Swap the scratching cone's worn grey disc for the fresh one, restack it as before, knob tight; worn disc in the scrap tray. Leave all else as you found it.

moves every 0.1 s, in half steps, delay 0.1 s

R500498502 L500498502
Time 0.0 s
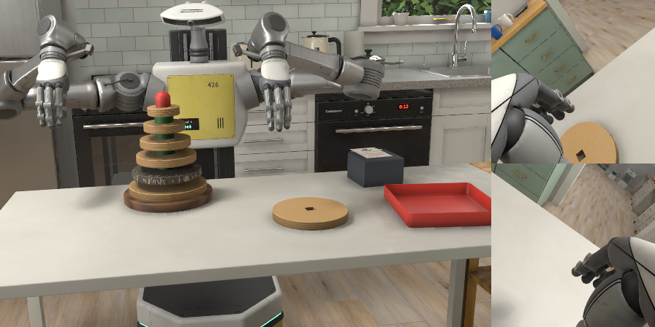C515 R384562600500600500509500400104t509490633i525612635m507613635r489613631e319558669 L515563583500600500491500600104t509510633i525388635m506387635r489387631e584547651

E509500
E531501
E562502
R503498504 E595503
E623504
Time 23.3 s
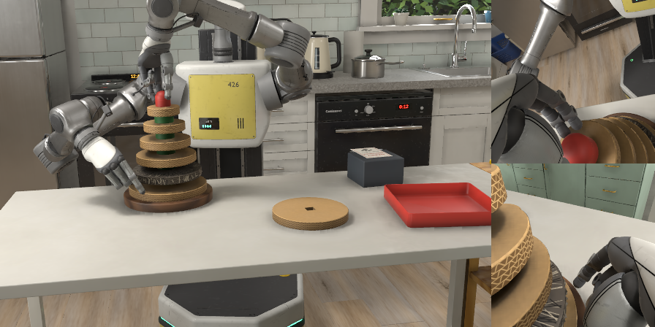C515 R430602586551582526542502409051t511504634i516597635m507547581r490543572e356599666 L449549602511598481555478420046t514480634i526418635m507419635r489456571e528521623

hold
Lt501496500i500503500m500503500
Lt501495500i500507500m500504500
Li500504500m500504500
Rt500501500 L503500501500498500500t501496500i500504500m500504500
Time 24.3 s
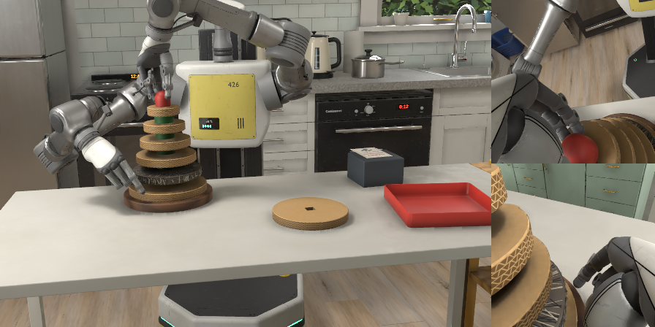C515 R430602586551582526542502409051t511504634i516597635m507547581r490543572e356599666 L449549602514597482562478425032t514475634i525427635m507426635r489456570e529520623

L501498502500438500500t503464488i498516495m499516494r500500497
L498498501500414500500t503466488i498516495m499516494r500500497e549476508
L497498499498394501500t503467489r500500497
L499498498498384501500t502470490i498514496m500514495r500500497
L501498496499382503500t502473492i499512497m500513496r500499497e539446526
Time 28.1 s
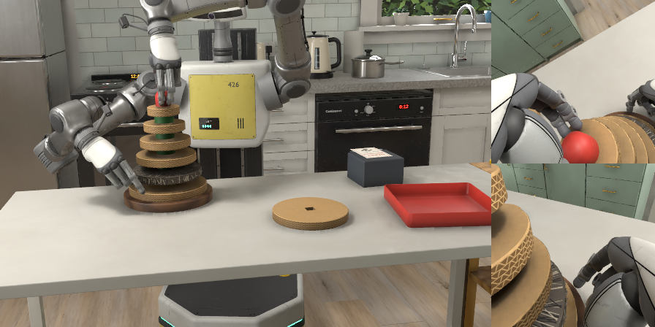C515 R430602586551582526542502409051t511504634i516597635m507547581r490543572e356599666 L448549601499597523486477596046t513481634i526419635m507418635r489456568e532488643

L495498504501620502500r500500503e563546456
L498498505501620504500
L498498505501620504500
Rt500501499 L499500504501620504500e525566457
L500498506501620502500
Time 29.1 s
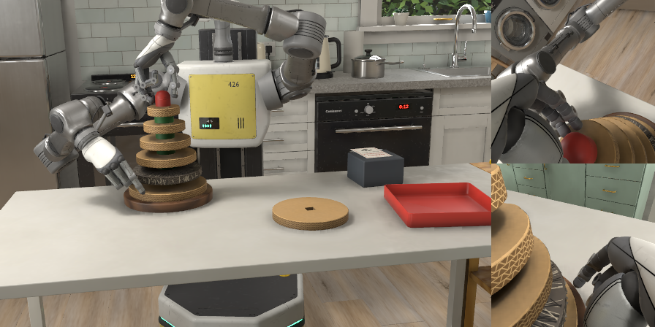C515 R430602586551582525541502409051t511504633i516597635m507547581r490543572e356599666 L449549602519597488585477452046t513481634i526419635m507418635r489456571e536517624

L504500505502598499500
L501500504502552499500e460510501
hold
hold
L503500501500500500500
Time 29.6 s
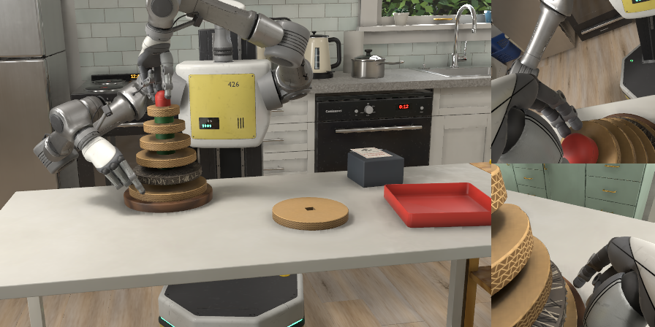C515 R430602586551582526542502409051t511505634i516597635m507547581r490543572e356599666 L449549602512598481556478420046t513481634i526419635m507418635r489456571e528520624

L503500501
Lt500497500i500503500m500503500
Lt501494500i500505500m500505500
Lt501496500m500505500
Lt501496500i500505500m500505500
L503498501500498500500t500501500i500505500m500505500
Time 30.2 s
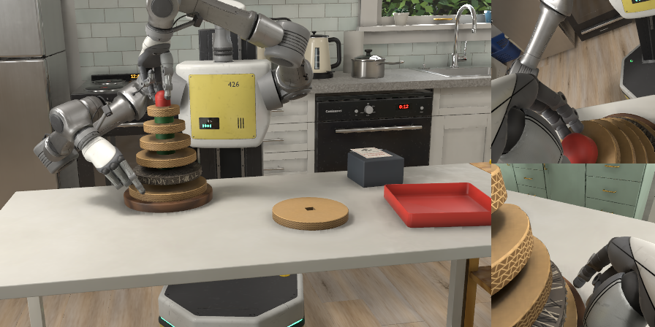C515 R430602586551582526542502409051t511505634i516597635m507547581r490543572e356599666 L449549602512598481556478420036t514477634i526424635m507424635r489456571e528520623

L503498501500496500500t500493499i499503499m500503499r500500499
L501498502500490500500t502479495i498508498m499508497r500500497
L501498502500482500500t503467489i498513496m499514494
L501498502500466500500t503467489i498514496m499515494r500500497
L499498503500442500500t503468489i498515496m499516494r500500497
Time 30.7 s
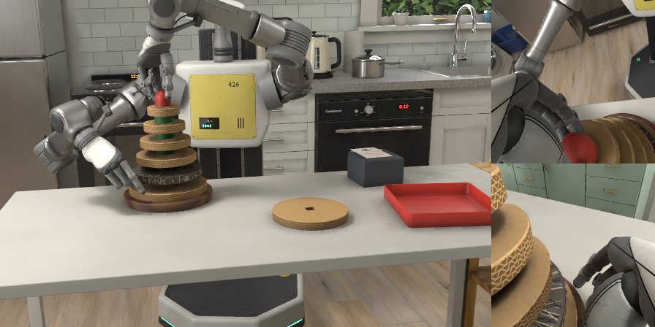C515 R430602586551582526542502409052t511504634i516597635m507547581r490543572e356599666 L449549602515597484567478429030t515473633i525428635m507426635r489456568e531520623

L498498501498420501500t502470490r500500497e547478507
L497498499498400501500t502472491i499513496m500514495r500500497
L499498496500386500500t501475493i499511497m500512496r500499497
L501498496500382500500t501478494i499509498m500511497r500499497e541446526
L502498495498382501500t500480495i499508498m500509497r500499497
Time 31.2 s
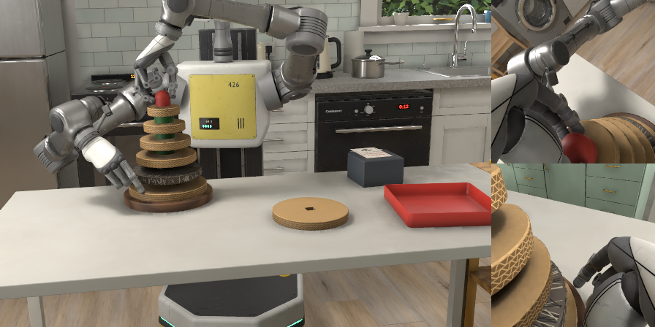C515 R430602586551582526542502409051t511505634i516597635m507547581r490543572e356599666 L448549602523597502597477511031t515474634i526428635m507426635r489455563e543510628

L502498495498382501500t500482495i499507498e510436539
L505498496498382501500t500484496i499507498m500508497r500499498
L507498495498382501500t500484496i499506498
L507498495499382498500t500484496i499507498m499509497r500498499e457444541
L508498497499382498500t500482495i499508498m499510497e441448542
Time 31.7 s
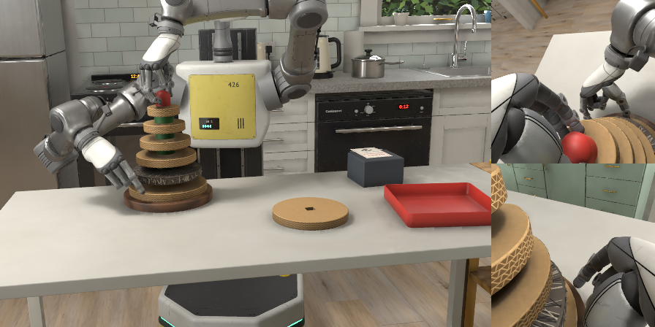C515 R430602586551582526542502409051t511505634i516597635m507547581r490543572e356599666 L448549601509597522534477591031t515474634i526428635m507426635r489454560e539493638

L508498499499382498500t500479495i499509498m499511497e433458539
Rt500500499 L511498500499382498500t500479495i498510498e425470535
L511498500499382498500t500478494e420480533
L510498503499384498500t500479494e417492529
L510498505499384498500t500480495i499508498m500509497e419502522
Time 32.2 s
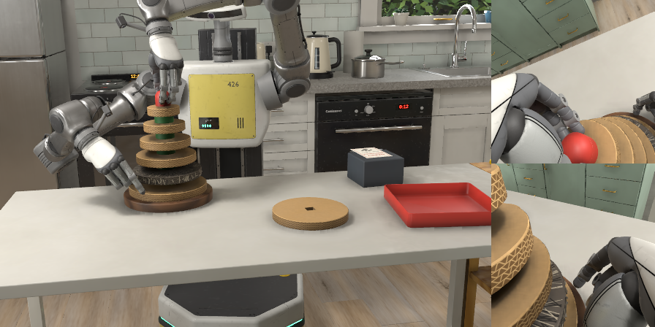C515 R430602586551582526541502409051t511505633i516597635m507547581r490543572e356599666 L448549601485597518434477572031t515474634i526428635m507427635r489453560e521485648

Rt500500501 L509498507499382498500t499482495i499507498m500508497e421510517
Rt500501501 L509498507499404498500t499483495i499506498e438514509
L506498504502450499500t499483496m500507498e465514502
Lt499483496i499505499
Lt499480495i499506498m500507497
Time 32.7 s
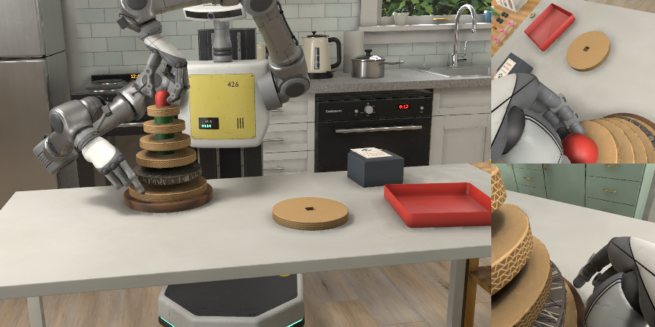C515 R430602586551582526541502409051t511504634i516597635m507547581r490543572e356599666 L449549601478597505404477515031t514475634i526429635m507427635r489453560e509486651

Lt499479494
L503498503500500500500t499479495
Lt499479495
Lt499480495m499508498
Lt499480495
Lt499487497i499504499m500505498
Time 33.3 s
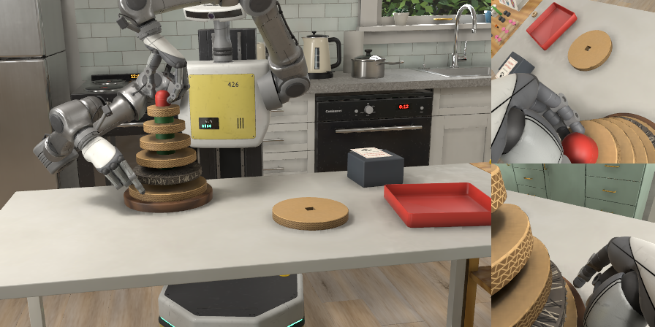C515 R430602586551582526541502409051t511504634i516597635m507547581r490543572e356599666 L449549601478598505404478514031t514475634i526429635m507427635r489453560e508486651

L505498502500504500500t500497500i500501500m500501500
L505498502500508500500t500501500i500499500m500499500
L503498503501514502500m500499500
L503498501501528502500i500499500m500498500
L500498500501552502500t500499500i500499500
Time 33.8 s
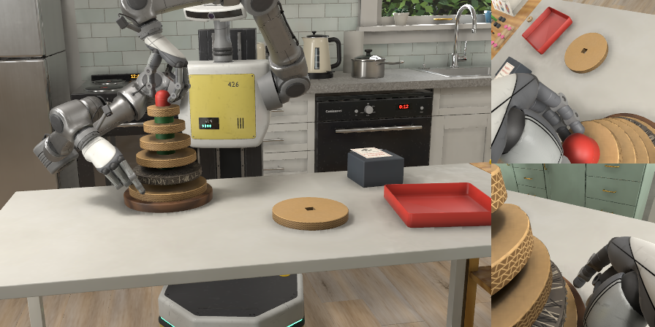C515 R430602586551582526542502409051t511505634i516597635m507547581r490543572e356599666 L449549601479597507406478525036t514478634i526427635m507426635r489453560e511486651

L499500498500576500500t500502500i500496500m500496500
L499500496499600503500t499504500i500493500m500494500r500502504e557498482
L497500499501614502500t499504500r500503507
L496498501501620502500t500502500i500496501r500503507
L494498502499620503500t500499500r500501506e578524462
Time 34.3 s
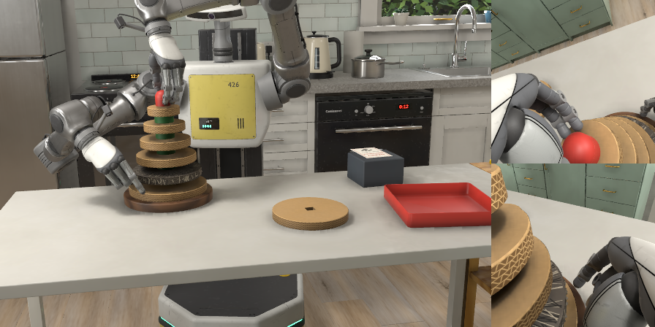C515 R430602586551582526542502409051t511505634i516597635m507547581r490543572e356599666 L449549601493597522461477589046t513481634i526420635m507419635r489456566e527486646

L494498502499620503500i499499500m500499500r500501504
L495498504501620504500r500500503e568544457
L498500505501620504500
L498498505501622502500
L498498507501622502500e528566454
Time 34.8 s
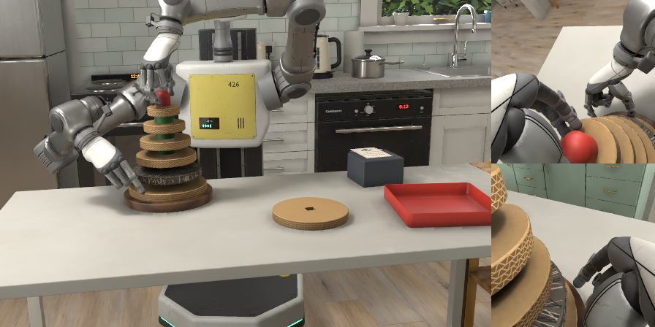C515 R430602586551582525542502409051t511504634i516597635m507547581r490543572e356599666 L448549601517597516563477574046t514480634i525419635m507418635r489456571e543498635

L500500506501620504500
L500498506501620504500
L502500506503620501500e473568465
L502500506503620501500
L505498507503620501500
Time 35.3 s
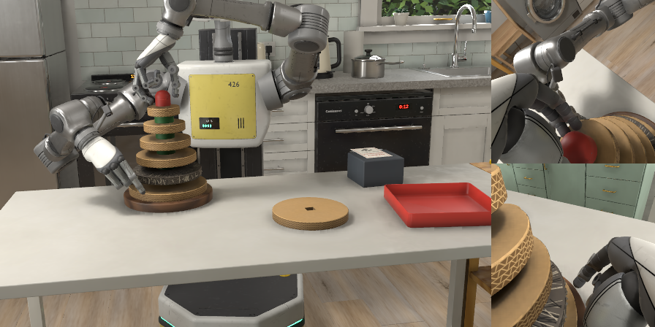C515 R430602586551582526542502409051t511505634i516597635m507547581r490543572e356599666 L448549602522597493594477476046t514480634i525419635m507418635r489456571e540514625

L506498506501620502500e433540485
L506500504501606502500e432526494
L503500503502562499500
hold
hold
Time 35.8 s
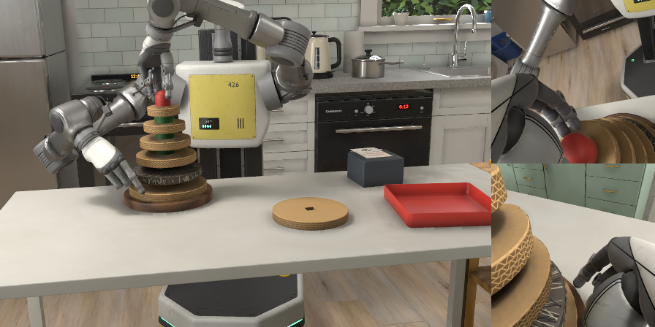C515 R430602586551582526542502409051t511505634i516597635m507547581r490543572e356599666 L449549602512598481556478420046t514480634i525419635m507418635r489456571e528520624

L503498503500500500500t500499500m500501500
Lt501496500i500503500m500504500
Lt501495500i500507500m500505500
Lt501495500i500504500m500505500
L501500502500496500500t501496500i500504500m500505500
L501500502500494500500t500499500i500499500m500501500
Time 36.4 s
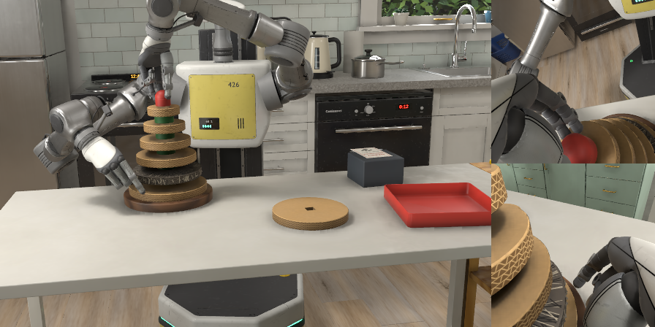C515 R430602586551582526542502409051t511505634i516597635m507547581r490543572e356599666 L449549602512598481556478420036t514476634i525424635m507424635r489456571e528520624

L501498502500486500500t501489497i500504499m500504498r500500499
L501498502500474500500t502475493i499511497m499510496r500500497
L501498502500452500500t504464488i498517496m499516494
L498498501498428501500t503466488i498514496r500500497e542482504
L497498499498406501500t503466488i499514496m500516494r500500497
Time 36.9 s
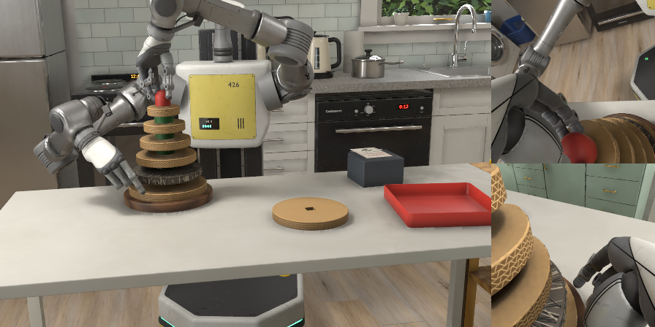C515 R430602586551582526542503409052t511504634i516597635m507547581r490543572e356599666 L449549602518597486576477439030t515473634i525428635m506426634r489456568e534518624

L499498498498390501500t503469489i499513496m500515495r500500497e555460517
L499498496501384502500t502472491i499511497m500514496r500499497
L501498496499382503500t502475493i498509498m499511497r500499497e532440531
L502498495498382501500t501478494i498508498m499510497r500499497
L503498497499382498500t501482495i499507498m499508497r500499497
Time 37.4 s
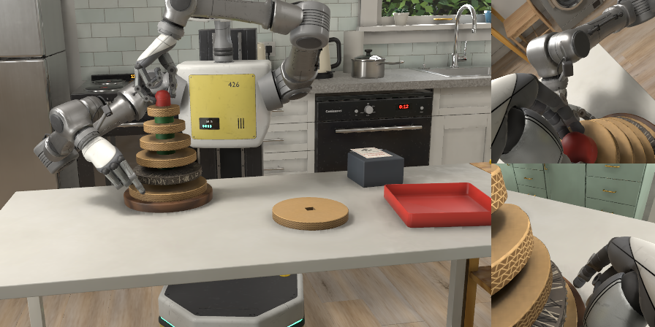C515 R430602586551582526542502409051t511505634i516597635m507547581r490543572e356599666 L448549602521597507591477534031t515473634i526427635m507426635r489455563e544503631

L505498496500382500500t501484496i499506499m500507498e476438540
L507498495500382500500t500485497r500499498
L508498497499382498500t501483496m500508498r500499499e447448542
L509498497499382498500t501483495i499508498m499509497e434456540
L510498499499382498500t501483495i499507498e427464539
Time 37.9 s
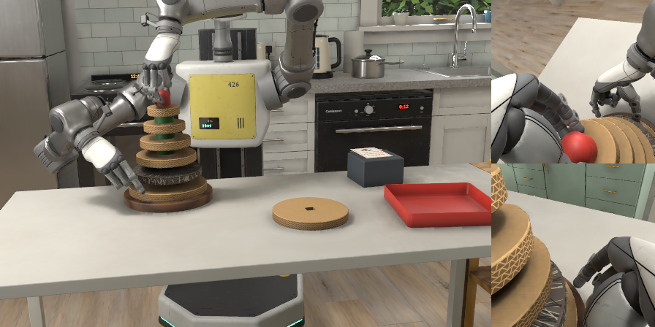C515 R430602586551582526542502409051t511505634i516597635m507547581r490543572e356599666 L448549601503597523511476597031t515473634i526427635m507425635r489454560e534488643

L511498500499382498500t501484496e421476534
L510498503499382498500t501482495e417488529
L510498505499382498500t501479494i499507498e416498526
L510498505501384497500t501479494m500509497e418508521
Rt500500501 L508498506501392497500t501478494
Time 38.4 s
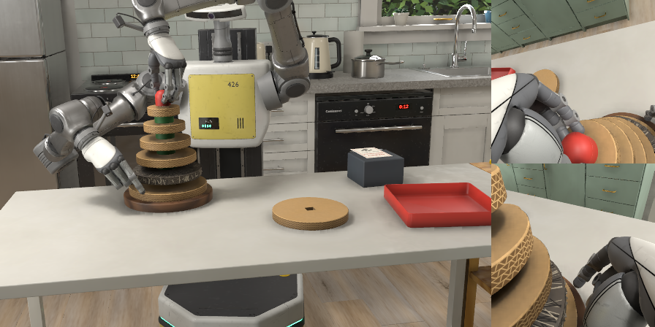C515 R430602586551582526541502409051t511505634i516597635m507547581r490543572e356599666 L449549601481597513419477554031t515474634i526428635m506426635r489454560e514484651

Rt500499500 L506496506502432499500t501477494
Rt500499500 L506498504500474500500t501477494
Lt501478494i498507498
Lt501478494m500508498
L503498503500500500500t501478494
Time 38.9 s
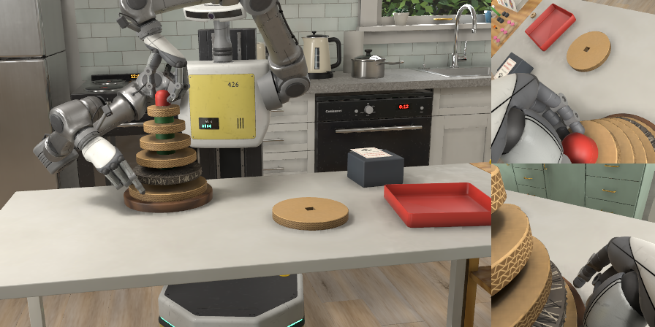C515 R430602586551582526541502409051t511504634i516597635m507547581r490543572e356599666 L449549601478598504404478515031t514475634i526428634m507427635r489454560e509486652

Lt501478494
Lt501478494
Lt501478494
Lt501481496i499506499m500507498
Lt500492498i500502499m500503499
L505498502503504501500t500501500i500500499m500499500
L505498502503512501500i500499500
L503498501503522501500m500499500
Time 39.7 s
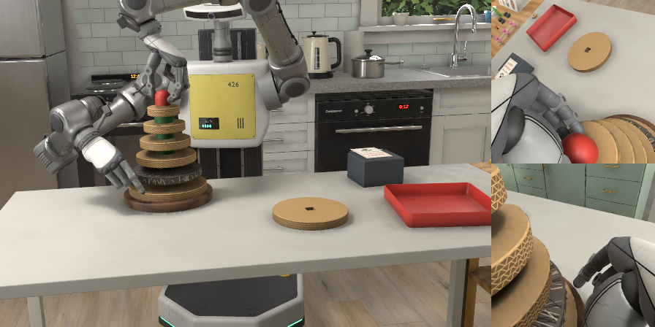C515 R430602586551582526542502409051t511504634i516597635m507547581r490543572e356599666 L449549601479598505404478516034t514477634i526428634m507426635r489454560e509486652

L500500500501542502500t500499500i500498501m500499500
Rt500500499 L500500500501566502500t500500499i500497500m500497500
L498500501501592502500t499504499i500494500m500493500r500501502e553498483
L496500499501612502500i500494500r500501506
Rt500501500 L496500499501620502500t500502500r500501506e575510467
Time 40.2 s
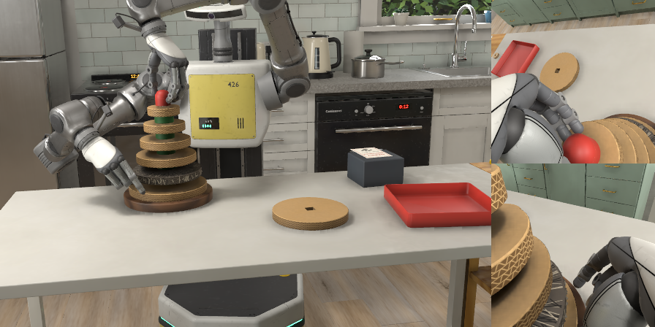C515 R430602586551582526542502409052t511504633i516597635m507547581r490543572e356599666 L449549601485598516428478566042t514480634i525422635m507421635r489454561e521485649

L494500500501622502500i500497500r500501506
Rt500501501 L495498504501624502500t500499500r500501505
Rt500501501 L495498504501622504500r500501504e572542458
Rt500502501 L495498504501622504500r500501503
L496498506501622504500
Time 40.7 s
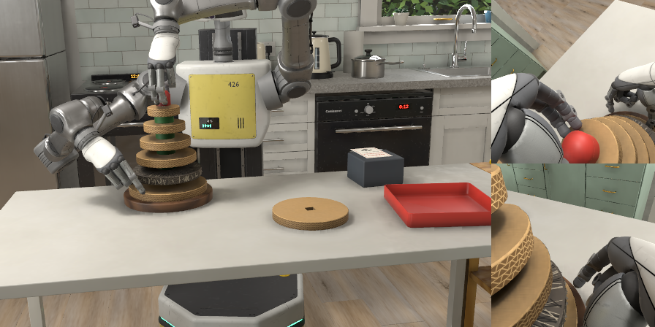C515 R430602586551582525542502409051t511504634i516597635m507547581r490543572e356599666 L448549601508597522526477594046t513481634i526418635m507419635r489456570e539493639

L498498507501622502500e536566453
L500498506501622504500
L498498507501622504500
Rt500501500 L500500506501622504500e482568462
L503498508501622502500
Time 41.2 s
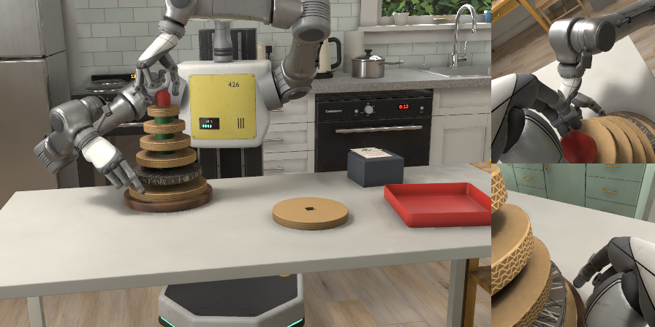C515 R430602586551582526542502409051t511505634i516597635m507547581r490543572e356599666 L448549602523597503596476517046t513481634i526418635m507419635r489457571e543509628

L503498508501622502500
L504498505503622501500e434550481
L506498504503618501500
L506498504501582502500
L503500503501536502500
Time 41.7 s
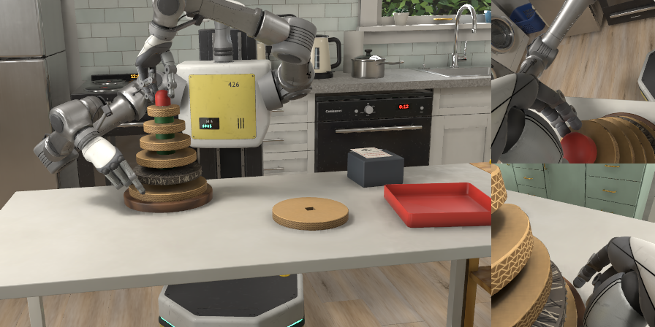C515 R430602586551582526542502409051t511505634i516597635m507547581r490543572e356599666 L449549602514597482561477424046t513481634i526418635m507419635r489457571e529520624

hold
hold
Lm500501500
Lt501496500i500503500m500504500
L501498502500498500500t501493500i500507500m500505500
Lt501491500i500509500m500505500
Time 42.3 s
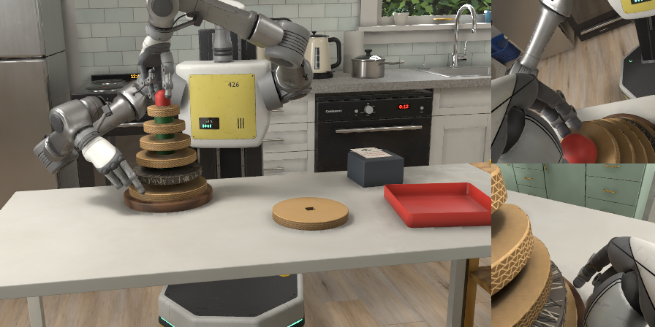C515 R430602586551582526542502409051t511505634i516597635m507547581r490543572e356599666 L449549602512597481555478420042t514479634i526420635m507421635r489457571e528520623

L503498501500498500500t500497500i500503500m500505500
L503498501500494500500t500503500i500503500m500504500
Rt500501500 L501500502500486500500t500491499m500504499r500500499
L500500500500474500500t502476494i499509498m499509496r500500497e513494502
L500500500500452500500t502473492i499510497m499511495
